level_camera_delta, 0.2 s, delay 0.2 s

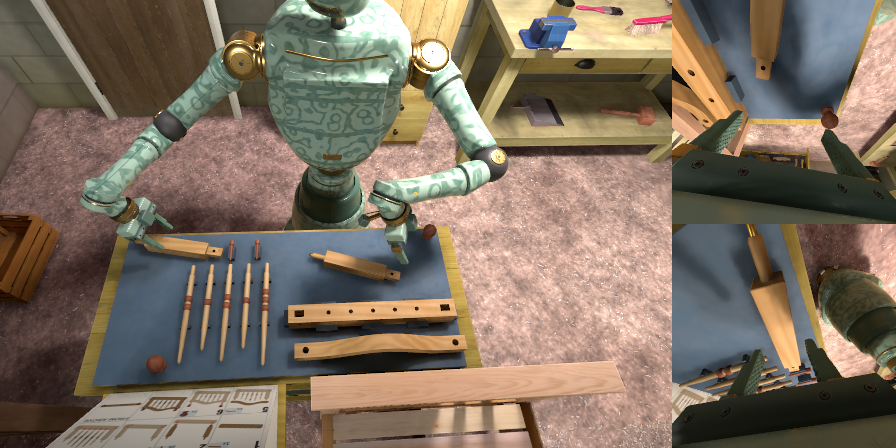R -467 964 509, 42 91 -6, 13 0 99, 58. L 237 901 474, 41 90 -11, 25 0 97, 110. Base. Camera 1064, 4 86 50, 100 -4 0

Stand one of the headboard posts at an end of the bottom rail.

R503522499500500500500 L500500500 B500500500
